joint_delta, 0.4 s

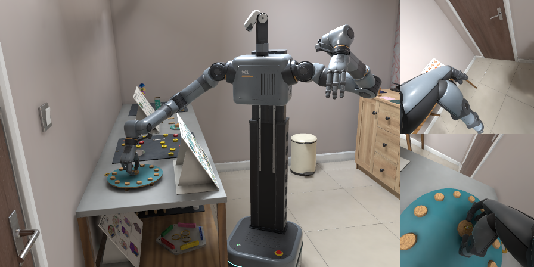R joints 7 55 -9 80 60 -56 -4, 541 -516 37, -15 4 -99, 99 5 -15, 18, tips 17 22 108, 26 69 109, 6 44 65, -13 42 58. L joints 13 75 24 127 77 -99 33, 476 375 451, 0 0 -100, -100 0 0, 96, tips 17 13 122, 29 -106 123, 6 -107 125, -18 -107 121. Torso joints 720. Base. Camera 1896 460 736, -87 -39 -30, -39 92 -5

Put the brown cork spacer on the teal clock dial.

R501493495490497509495485t501503499i500496499m500500500r500499501 B500500500
